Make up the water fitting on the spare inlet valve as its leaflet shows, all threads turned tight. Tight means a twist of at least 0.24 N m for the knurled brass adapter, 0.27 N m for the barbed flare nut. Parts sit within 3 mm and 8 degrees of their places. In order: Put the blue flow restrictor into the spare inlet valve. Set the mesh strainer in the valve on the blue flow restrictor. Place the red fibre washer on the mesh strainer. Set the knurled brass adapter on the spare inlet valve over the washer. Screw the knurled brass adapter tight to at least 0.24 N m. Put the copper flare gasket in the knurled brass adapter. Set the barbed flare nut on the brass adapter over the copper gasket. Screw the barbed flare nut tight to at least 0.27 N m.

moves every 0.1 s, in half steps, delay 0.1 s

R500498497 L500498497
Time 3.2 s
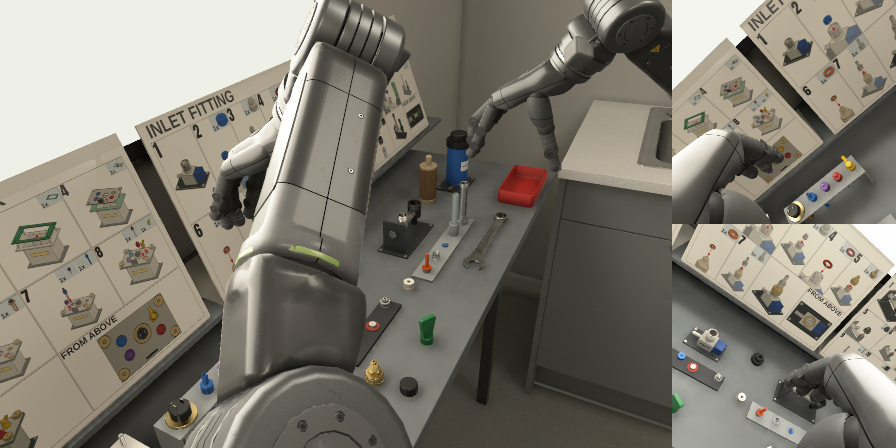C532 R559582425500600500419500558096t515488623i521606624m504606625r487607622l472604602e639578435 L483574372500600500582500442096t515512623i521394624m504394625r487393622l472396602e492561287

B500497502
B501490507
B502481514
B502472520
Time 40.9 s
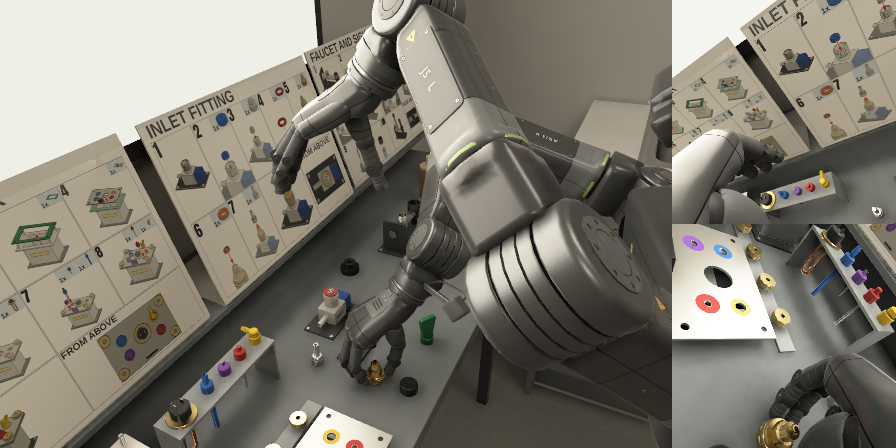C532 R506657397500600500403500474024t516527624i524567625m506566626r490540564l479539558e554588477 L496574398500600500597500477096t515512623i521394624m504394625r487393622l472396602e537561323

R500478503500498500500r500500497l501501498
R495464513500496500500l501501498
R488458531500494500500m499493497r500500497l500500498e522480526
R479454553500490500500t500511497i499494498r500501497l500500498
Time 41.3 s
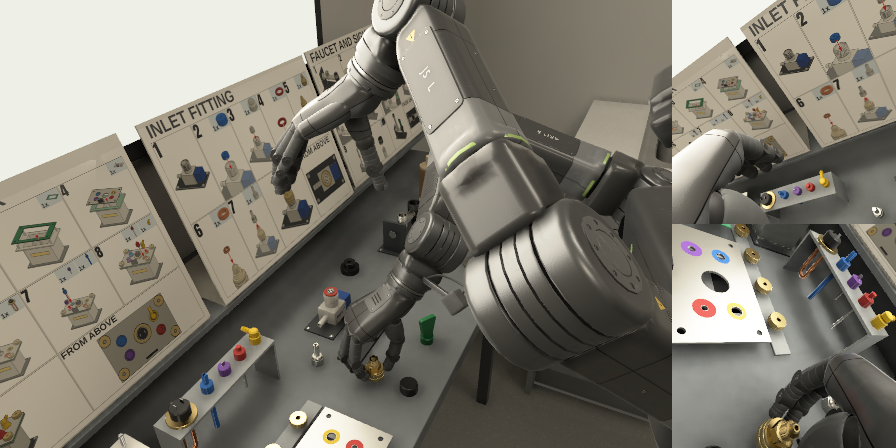C532 R506653399500600500404500472024t516527624i524567625m506566626r490540561l479540555e556586480 L495574398500600500597500477096t515512623i521394624m504394625r487393622l472396602e537561323

R471456571500488500500t500513497m500492497l500500498
R465458583500486500500t500514496i499493498r500501498l500501498
R461456589499486501500r500501498l500501498
R462458591500486500500
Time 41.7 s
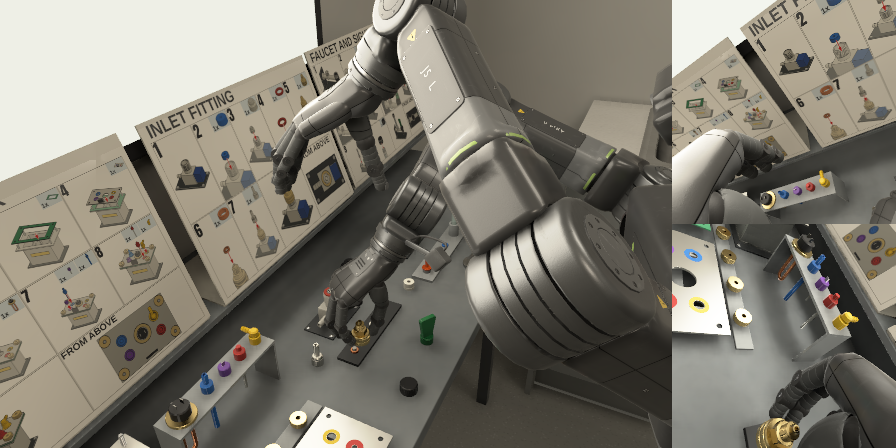C532 R499645413500600500407500464023t516527624i523566625m506566625r490541558l478541552e564586491 L496574398500600500597500477096t515512623i521394624m504394625r487393622l472396602e536561323

R464460587500486500500r500501499l500501499
R468466577500486500500
R473478564500488500500
R480494549501492501500r499501499
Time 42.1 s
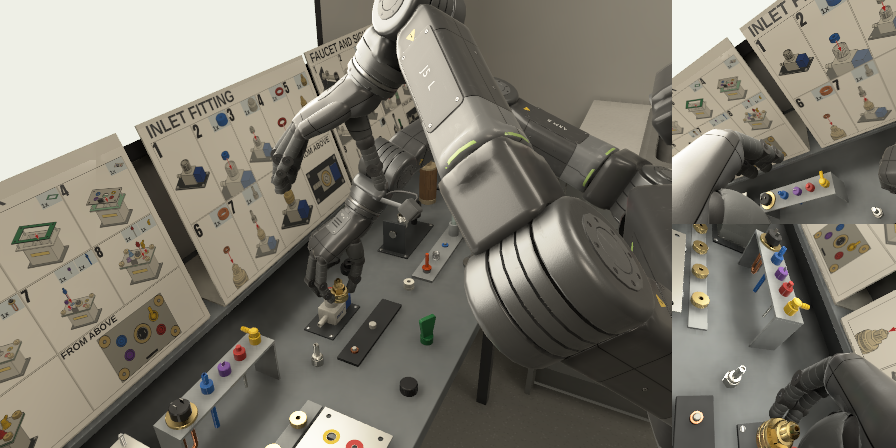C532 R492638430500600500410500456023t516527624i524566625m506566625r490542557l478542551e569589498 L496574398500600500597500477096t515512623i521394624m504394625r487393622l472396602e537561323

R489510527501496501500
R497514508
hold
hold
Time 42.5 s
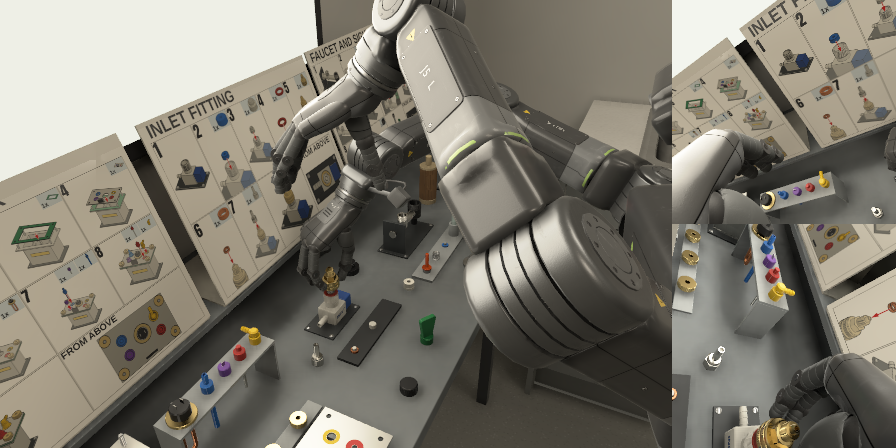C532 R489640435500600500412500453023t516527624i524566625m506566625r489542556l478542551e569591499 L496574398500600500597500477096t515512623i521394624m504394625r487393622l472396602e537561323

hold
R503498500
hold
hold
R501500499
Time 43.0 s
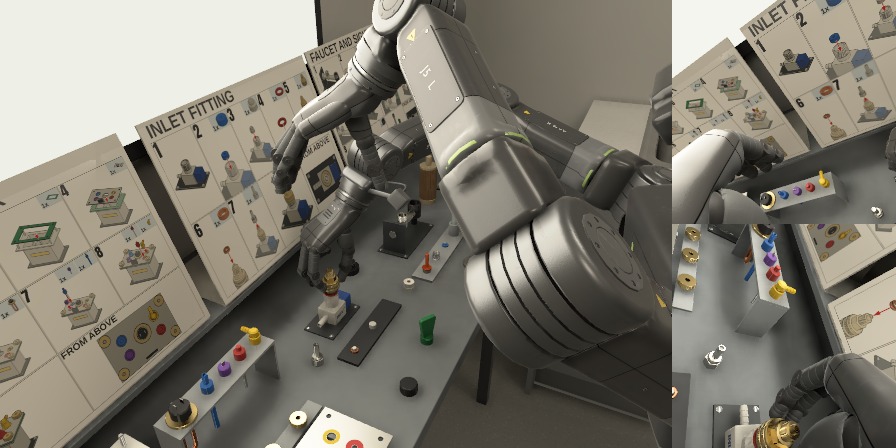C532 R490640435500600500411500453023t516527624i524566625m506566625r489542556l478542551e569591499 L496574398500600500597500477096t515512623i521394624m504394625r487393622l472396602e537561323

R501502499
R501504499
R501502499500498500500
hold
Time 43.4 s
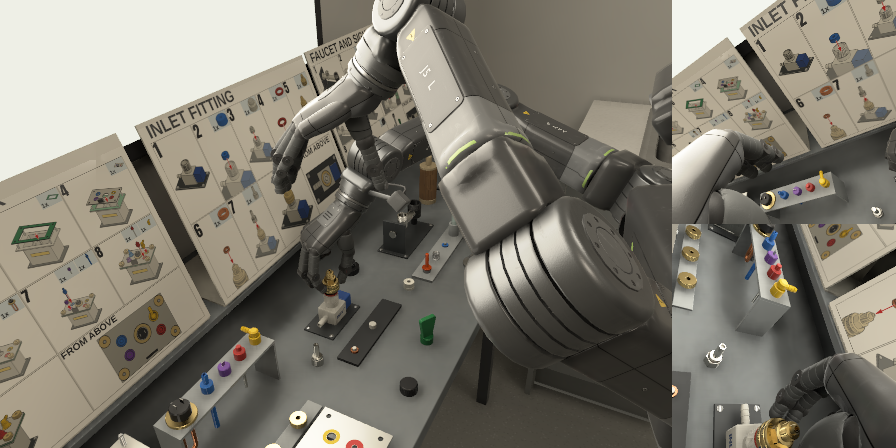C532 R490641435500600500412500453023t516527624i524566625m506566625r489542556l478542551e569592499 L496574398500600500597500477096t515512623i521394624m504394625r487393622l472396602e537561323

R501498499500500500500
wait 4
R503496497
hold
hold
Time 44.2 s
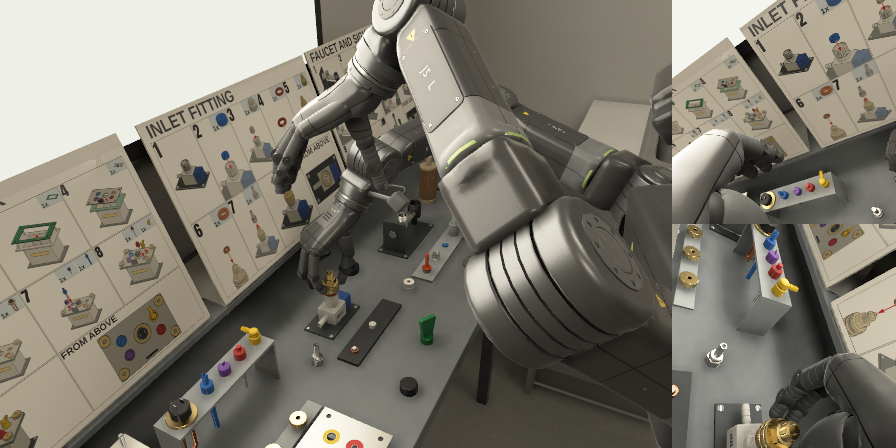C532 R490641435500600500412500453023t516527624i524566625m506566625r489542556l478542551e569592499 L496574398500600500597500477096t515512623i521394624m504394625r487393622l472396602e537561323

hold
R501498499
R501502499
R501504499
R501506499
R501504499
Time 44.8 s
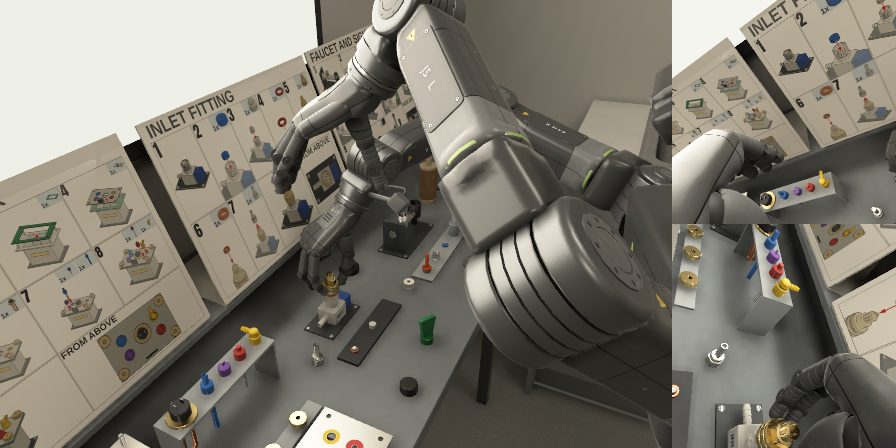C532 R489642435500600500412500453023t516527624i524566625m506566625r489542556l478542551e569592499 L496574398500600500597500477096t515512623i521394624m504394625r487393622l472396602e537561323

R503502500
R503500500
hold
hold
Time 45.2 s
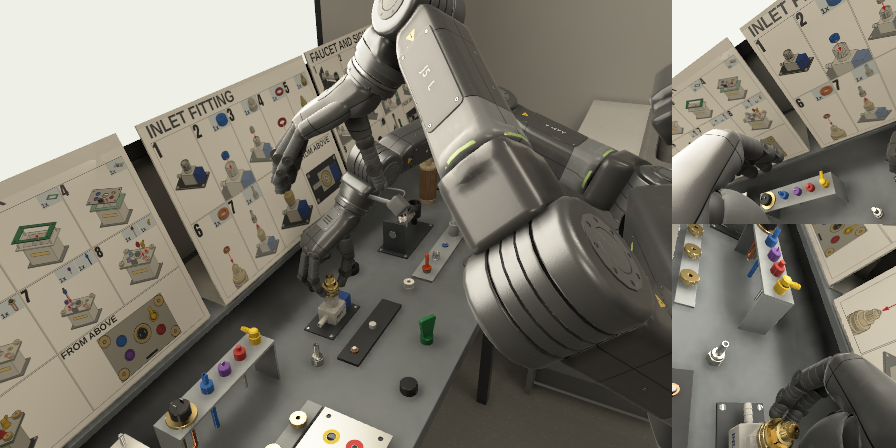C532 R489642435500600500412500453023t515527624i524566625m506566625r489542556l478542551e569593499 L495574398500600500597500477096t515512623i521394624m504394625r487393622l472396602e537561323

hold
R503498497500516500500t501516496i499492498m499490497r500501500e500486494
R503498497500534500500
R504498496500560500500
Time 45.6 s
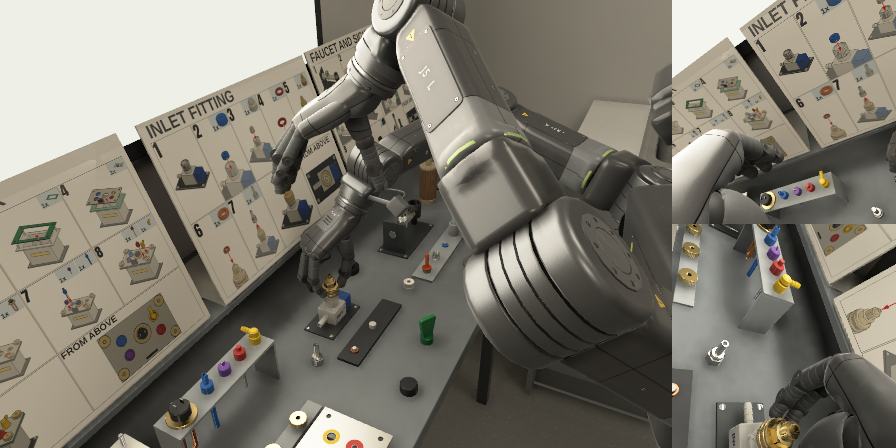C532 R489643435500600500409500459023t515528624i524566625m506566626r490543556l478542551e569590499 L496574398500600500597500477096t515512623i521394624m504394625r487393622l472396602e537561323

R503498497500580500500t502516496m500490496
R503500497500596500500
R503500497501608499500
R503498497501616499500
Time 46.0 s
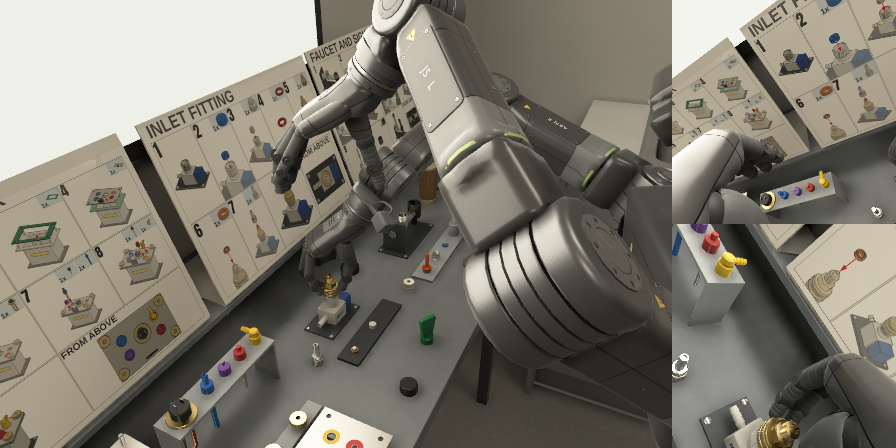C532 R489643435500600499401500514023t515528624i524566625m506566626r490543556l478542551e565583490 L496574398500600500597500477096t515512623i521394624m504394625r487393622l472396602e537561323

R503498497503618500500
R503498497503620500500
R504498499501618499500
R504498499500618500500
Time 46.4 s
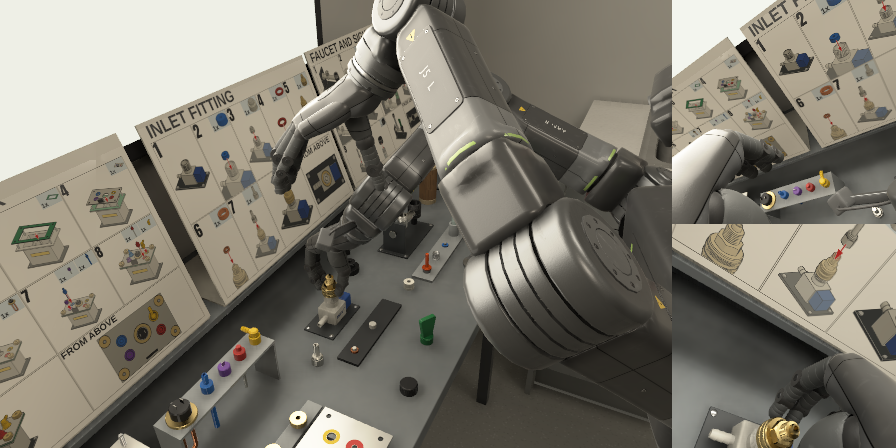C532 R489643435500600500441500581023t515528624i524566625m506566625r490543556l478542551e555581471 L495574398500600500597500477096t515512623i521394624m504394625r487393622l472396602e537561323

R504498499500620500500
R504498499501618499500e464530404
R504498499501616499500e469536406
R504498499501592499500e480522417 Le500500500
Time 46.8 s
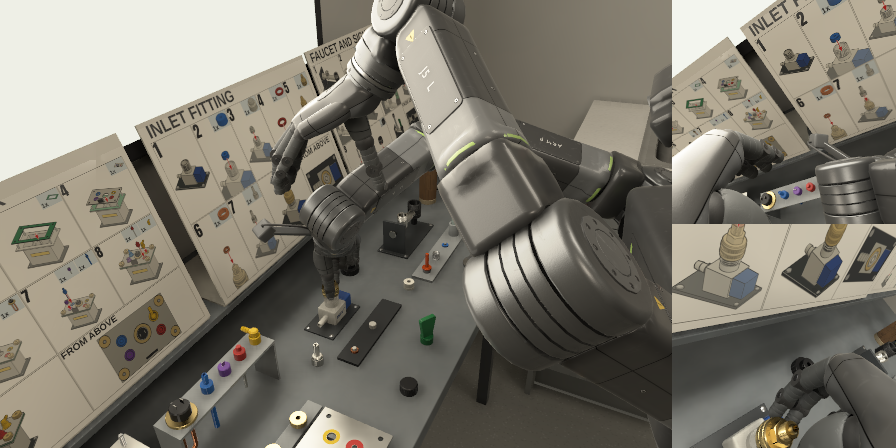C532 R489643435500600500518500598023t516528624i524566625m506565625r490543556l478542551e547586453 L495574398500600500597500477096t515512623i521394624m504394625r487393622l472396602e537561323

R504498499500552500500
hold
hold
hold
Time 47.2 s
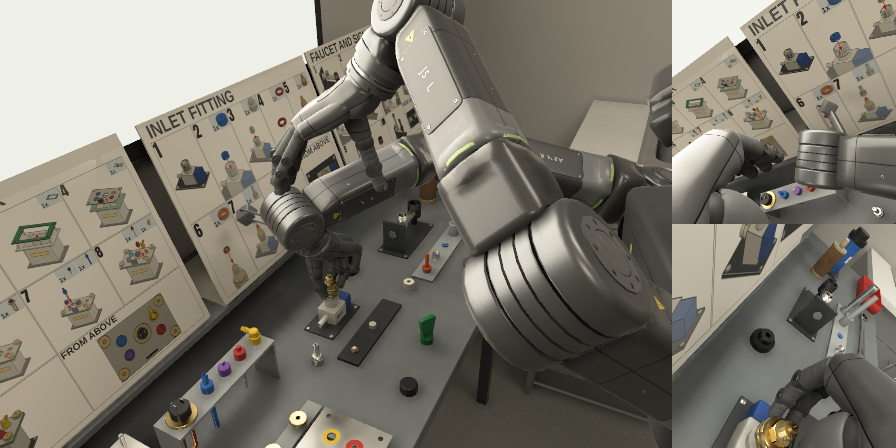C532 R489643434500600500550500587023t517528624i524566625m506565625r490543556l478542551e546588447 L495574398500600500597500477096t515512623i521394624m504394625r487393622l472396602e537561323

R503498500500500500500
hold
hold
hold
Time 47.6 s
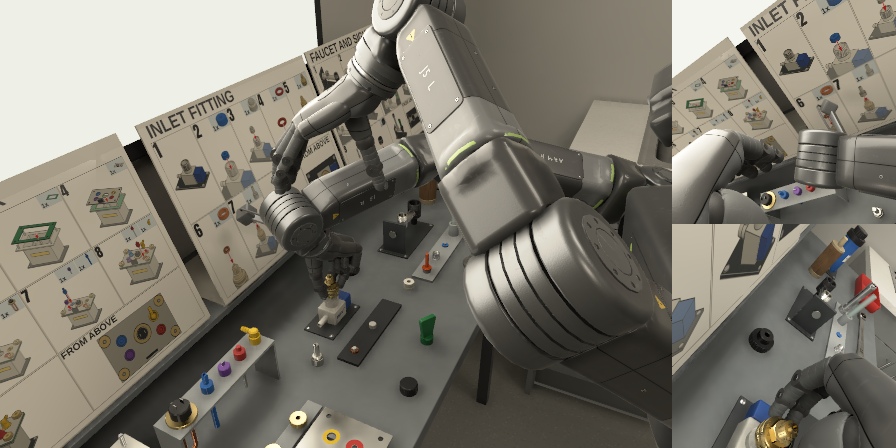C532 R489643434500600500550499586023t517528624i524566625m506565625r490543556l478542551e546588446 L496574398500600500597500477096t515512623i521394624m504394625r487393622l472396602e537561323

R504498502500474500500t499515496m500493498e505494523
R504498502499448501500t500507499i499496499m500497499e506488544
R503498500499416501500t499500500i500501500m500501500
R503498500499392501500t499499500i500501500
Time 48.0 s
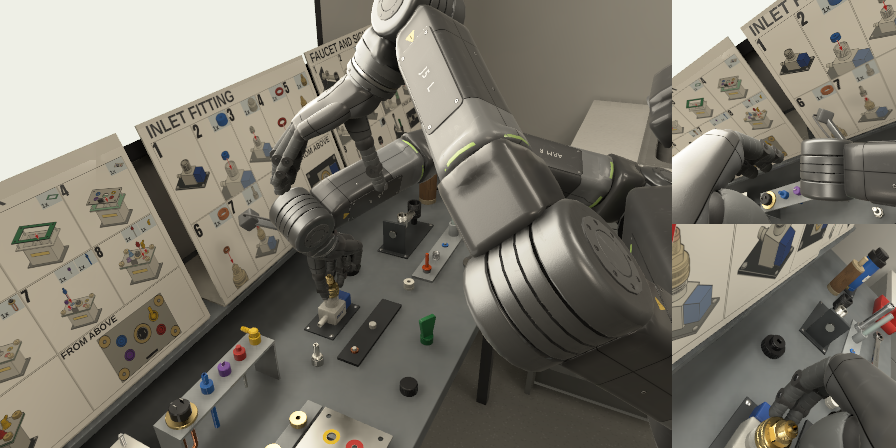C532 R489643434500600500523500597024t518527625i524567625m506566625r490543556l478542551e548585454 L495574398500600500597500477096t515512623i521394624m504394625r487393622l472396602e537561323

R503496500500380500500t499498500i500501500m500502500
R503498500500378500500t499498500i500502500m500502500e537484600
R501498499499380499500t500497500i500503500m500503500
R500498500497380500500
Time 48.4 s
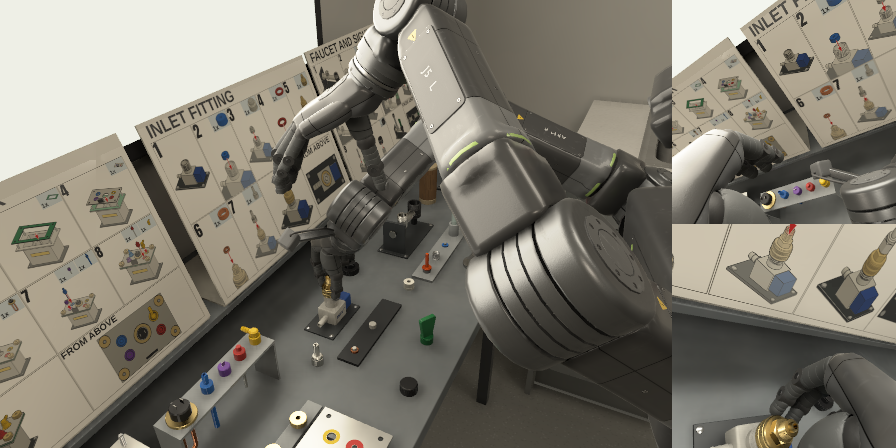C532 R490643434501600500444500583030t517525625i524570626m506569626r490543556l478542551e555580472 L496574398500600500597500477096t515512623i521394624m504394625r487393622l472396602e537561323

R503498500499380501500i500501500
R504496502499380501500i500499500
R503496500500384500500t499499500m500501500r500499502l500499501
R501498501500388500500r500500503l500500503e541536569
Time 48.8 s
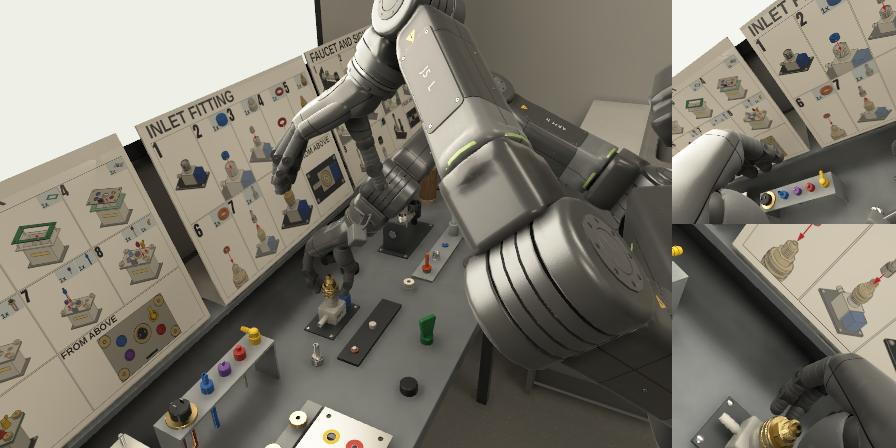C532 R490643434501600501401501516032t517523625i524571625m506570626r490543557l478542551e565585491 L496574398500600500597500477096t515512623i521394624m504394625r487393622l472396602e537561323

R500498500499396501500r500500503
R500498500497404500500r500500503l500500503
R500498500497418500500t499500500r500497504l501497503
R500498500499448501500r500498505l501498503
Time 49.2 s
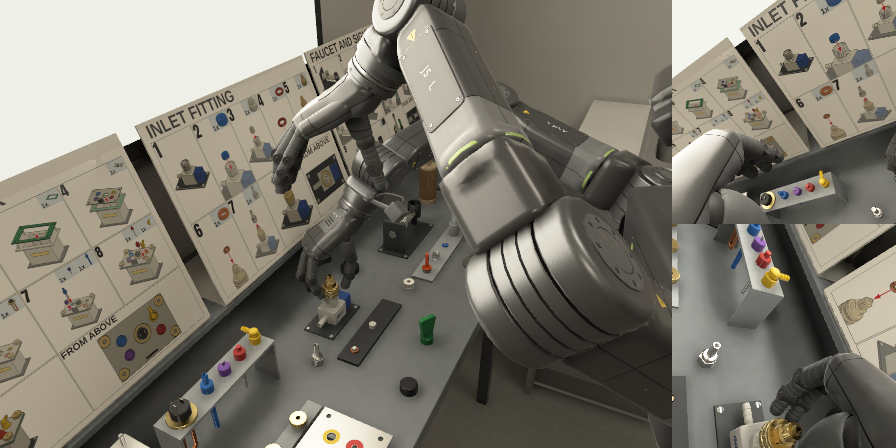C532 R490643434501600500412501452033t516522625i524570625m506571626r490542561l478541555e569593499 L496574398500600500597500477096t515512623i521394624m504394625r487393622l472396602e537561323

Rr500498503
Rr500500502l500500502
R504498499500500500500r500500502
Rt500502500i500499500m501499500l501500502
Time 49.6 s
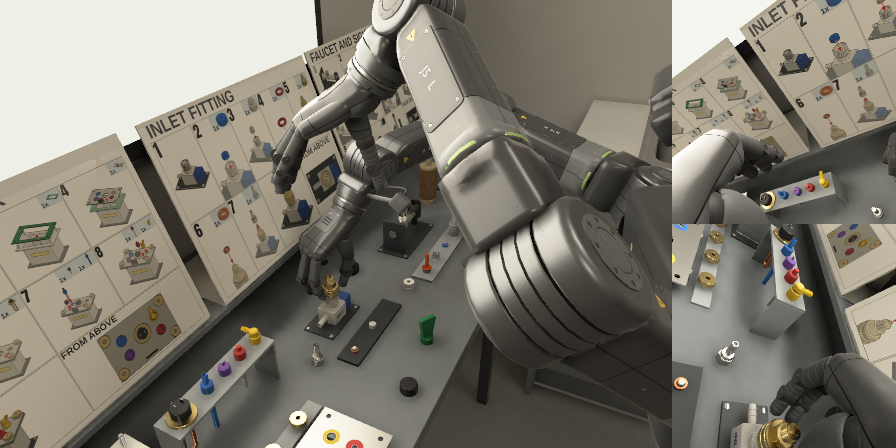C532 R490643434500600500417500444033t515522625i524570625m506571626r490540565l478539558e569595500 L496574398500600500597500477096t515512623i521394624m504394625r487393622l472396602e537561323

Rt500506500i500494500m501494500
hold
R501498499500502500500t500506500i500494500m500497500
R503498500501504499500t500504499i499498500m499497499
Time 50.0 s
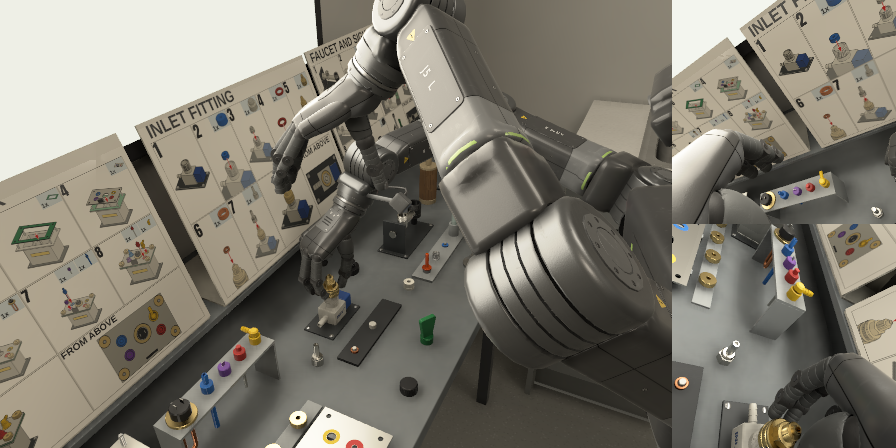C532 R490643434500600500417500444025t515526625i524566626m507568626r490540566l479539559e569595500 L496574398500600500597500477096t515512623i521394624m504394625r487393622l472396602e537561323

R503498500501514499500t501511497i499496499m499494498r500500498l500500499
R503498500500530500500t501516495i499493497m499491496r500500497l500500497
R503498500500552500500t501512497i499494498m500492497r500500497
R503498500500574500500r500500497l501501498
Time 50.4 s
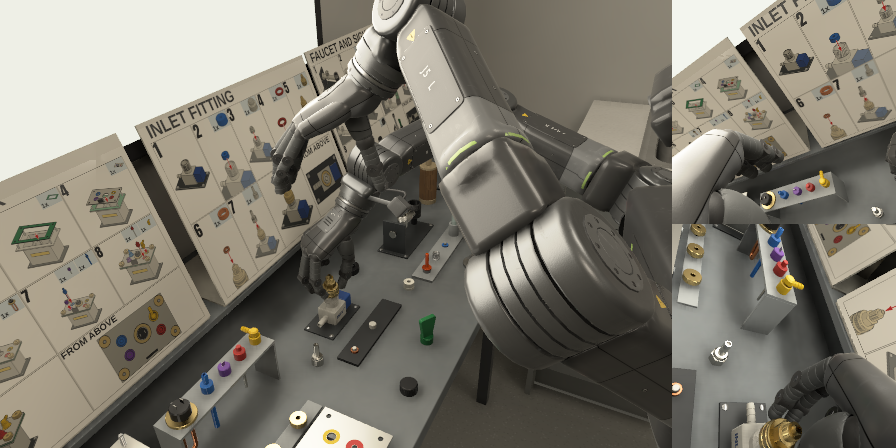C532 R490643434500600500408500461023t515528624i524565625m506568626r490540563l479540557e569591499 L496574398500600500597500477096t515512623i521394624m504394625r487393622l472396602e537561323

R501498499501590501500t501512496i499493498r500500497l501501498
R503498500501602501500t501514496i498492498m500491497r500500497l501501498
R503498500500614500500t501516495i498491497m499490496r500500497l500500498
R503496500500620500500t501514496i498492498m499490497r500501497l500500498
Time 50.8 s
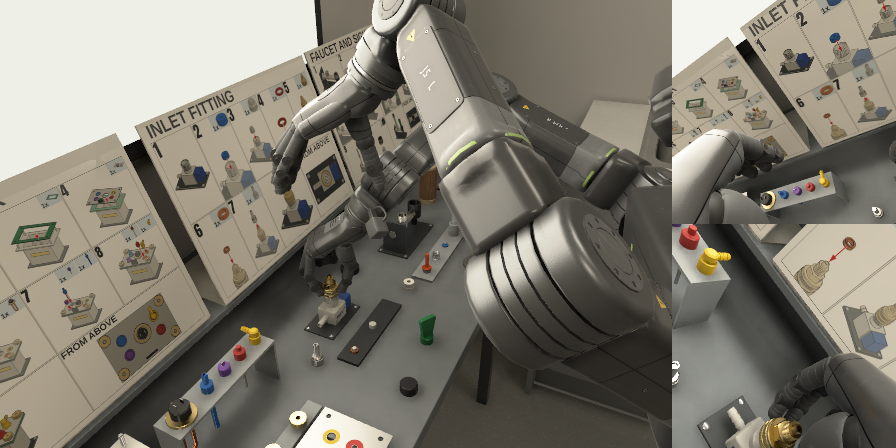C532 R489643434500600500404500527023t516529624i524566625m507568626r490540560l479541554e564583489 L495574398500600500597500477096t515512623i521394624m504394625r487393622l472396602e537561323

R503496500501624499500t501515495i499491497m499490496l500500498
R504496502501624499500r500501498l500501498
R504496502501622499500r500501498
R507496502500622500500t500516496i498492498m500491497l500501499
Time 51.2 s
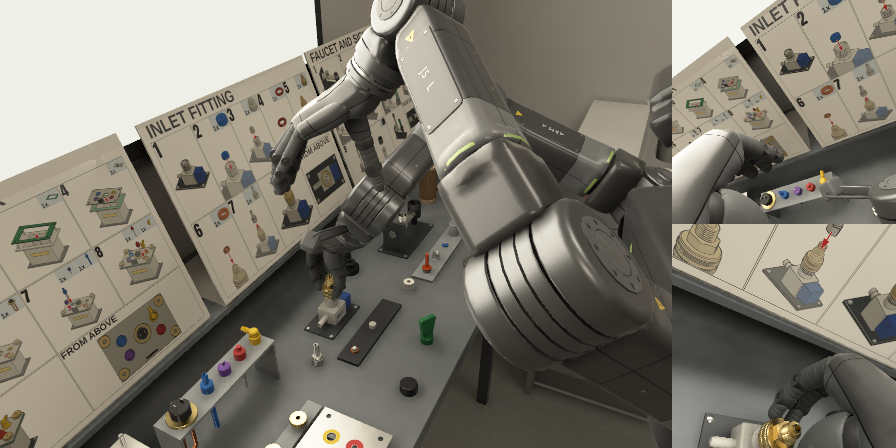C532 R489643434500600500456500590023t516528624i524565625m506567625r490541557l478541552e554582470 L495574398500600500597500477096t515512623i521394624m504394625r487393622l472396602e537561323

R507496502500622500500e460518397
R506496500500622500500r499501499
R507496499501612499500e473530404 Le497502503
R507496499499576499500e486516430
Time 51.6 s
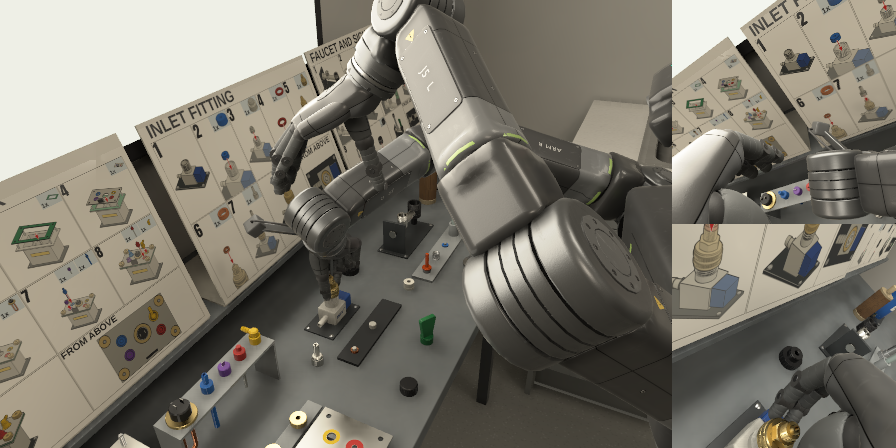C532 R489643435500600501535499594023t516528624i524565625m506566625r490542556l478542551e547587451 L495574398500600500597500477096t515512623i521394624m504394625r487393622l472396602e537561323

Rt498517495m500493497r500501500
R507496499497508500500
hold
hold
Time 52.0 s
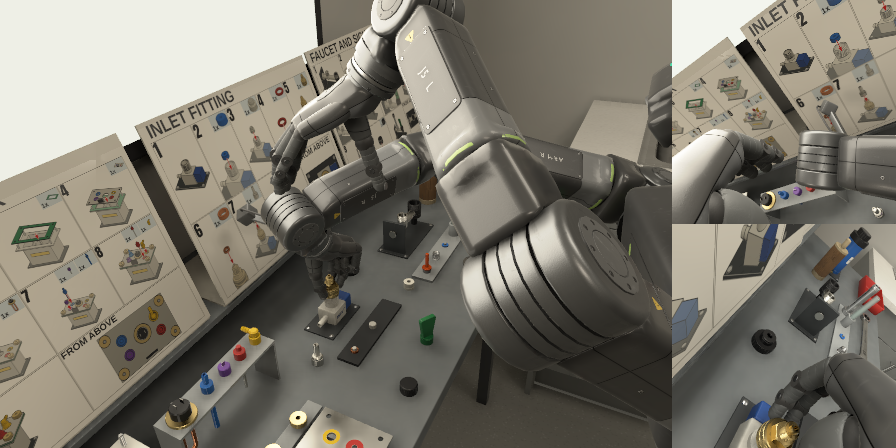C532 R489643435500600501549500587023t516528624i524565625m507566625r490543556l478542551e547587447 L495574398500600500597500477096t515512623i521394624m504394625r487393622l472396602e537561323

R504498502500500500500
hold
hold
hold
R507496499497476497500t499511497i499495498m500495498e504496518
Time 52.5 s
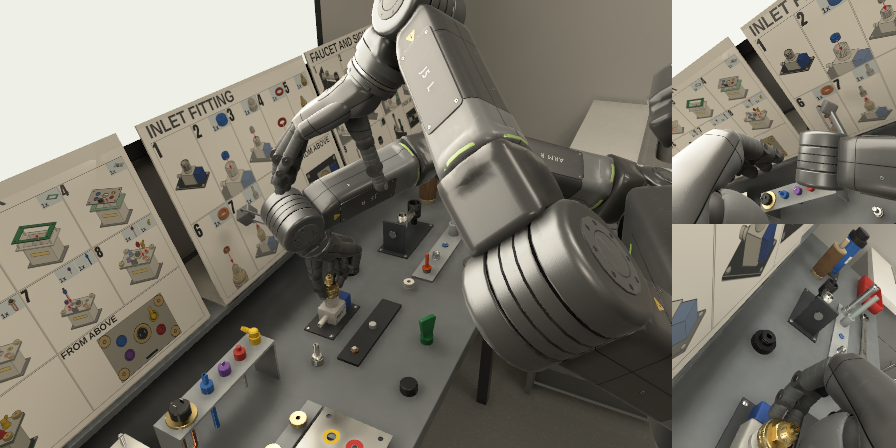C532 R489643435499600501549499587023t516528624i524565625m507566625r490543556l478542551e546587447 L495574398500600500597500477096t515512623i521394624m504394625r487393622l472396602e537561323

R509496497497450497500t500503500i500499500m500499500e507492543
R507496499499416499500t500499500i500501500m500501500e518476566
R506496500497394500500t498499500i500501500m500502500
R504496499497380500500t498498500i500501500m500503500
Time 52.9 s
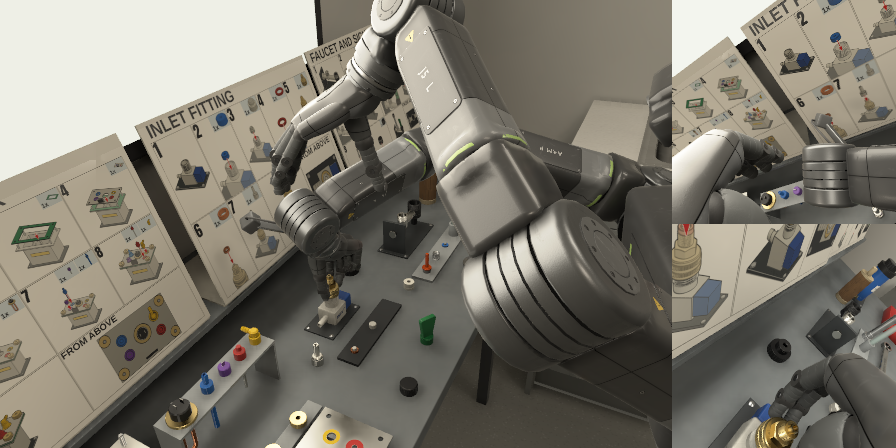C532 R489643435500600501513499599026t517526625i524567626m507567625r490543556l478542551e550582458 L495574398500600500597500477096t515512623i521394624m504394625r487393622l472396602e537561323

R503498500499378499500t499498500i500502500m500503500e540478597
R501500499499378499500t500497500i500503500
R501500499499380499500
R501498499497382500500m500501500r500500501l500500501
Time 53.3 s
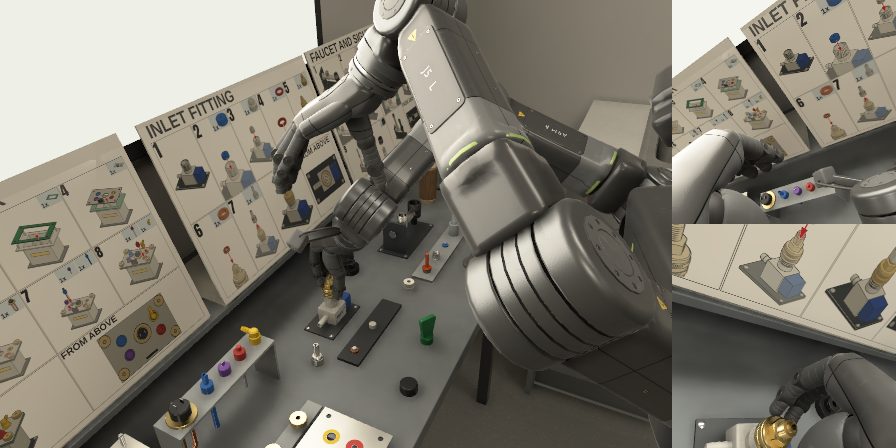C532 R490643434500600500435500576032t516523625i524570626m507570625r490543556l478542551e558580477 L496574398500600500597500477096t515512623i521394624m504394625r487393622l472396602e536561323

R503498500499382501500r500499502l501498503
R503498500499386501500t499500500r500498506l501497504
R503498500500392500500r500499504l500499504
R501496499497398500500l500500503
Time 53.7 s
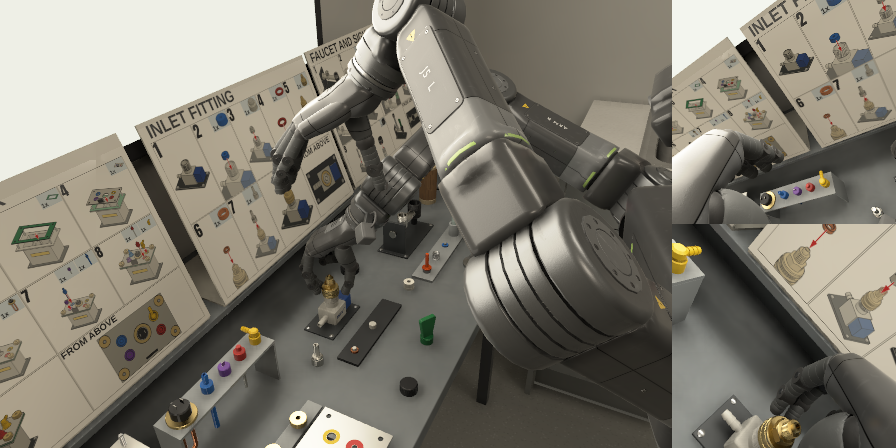C532 R490643434500600501400500507034t515522625i524571626m507571625r490541560l479539555e567586494 L496574398500600500597500477096t515512623i521394624m504394625r487393622l472396602e536561323

R500498500497406500500r500500502l500500503
R500498500497416500500
R500498500499446501500r500500502
R501496499499476501500r500500502l501500501
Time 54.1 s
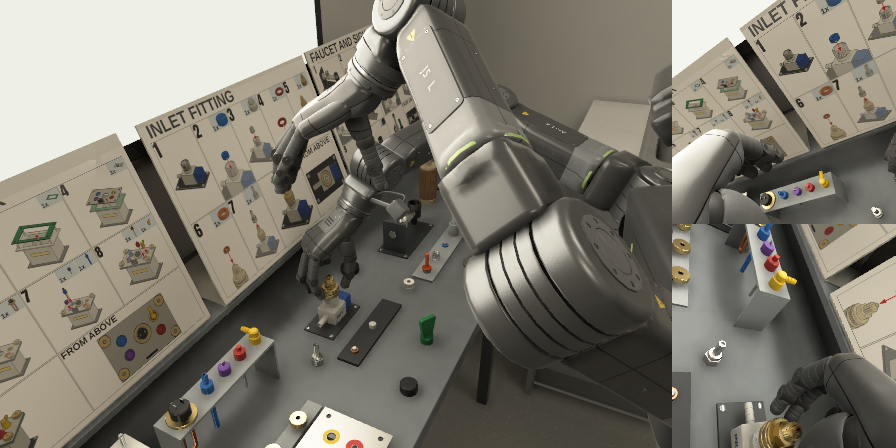C532 R490643434500600500414500448034t515522625i524571626m507571625r490541563l478539558e569594500 L496574398500600500597500477096t515512623i521394624m504394625r487393622l472396602e536561323

Rr500500502l501500501
hold
Rr500499501
R500500500t500507500i500494500m500495500r500499501
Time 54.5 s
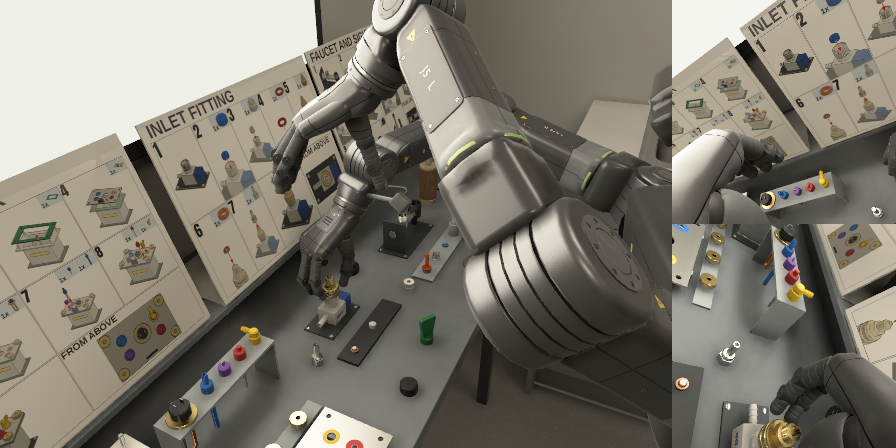C532 R490643434500600500417500444034t515522625i524571626m507571625r490541565l479539559e569595500 L496574398500600500597500477096t515512623i521394624m504394625r487393622l472396602e536561323

R500502500
R500502500501502499500t500506500i499493500m500495500
R503500500501504499500t500501500i499493500m500499500e500490497
R503498500500514500500t500506498i499497499m499497499
